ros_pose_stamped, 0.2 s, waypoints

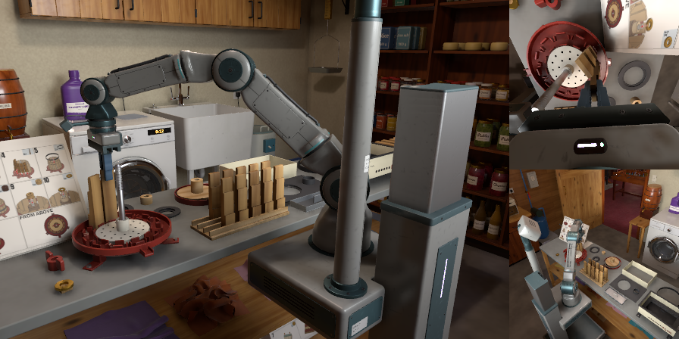R 528 416 936, 0 0 -100, 100 2 0, 9. Base. Camera -539 772 1265, 74 -61 -28, -63 -78 1
pose: {position: {x: 0.5283, y: 0.4158, z: 0.9361}, orientation: {x: 0.701, y: 0.713, z: 0.001, w: 0.001}}
gripper: {position: 0.0094}
base: {forward: 0.0000, left: 0.0000, turn_left: 0.000}

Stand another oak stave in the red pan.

pose: {position: {x: 0.5285, y: 0.4156, z: 0.9320}, orientation: {x: 0.701, y: 0.713, z: 0.001, w: 0.001}}
gripper: {position: 0.0004}
